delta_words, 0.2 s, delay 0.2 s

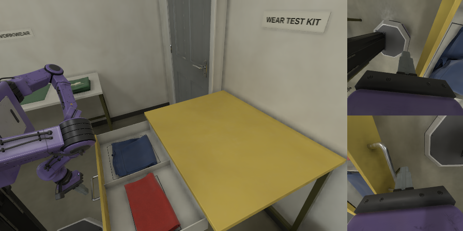R -483 737 539, 32 94 14, -86 34 -38, 0. L -571 655 757, -13 99 -6, 91 14 40, 0. Base. Camera 1502, -4 53 85, 100 8 0

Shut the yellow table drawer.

R right 11 away 5 ccw 1 L right 0 B500500500
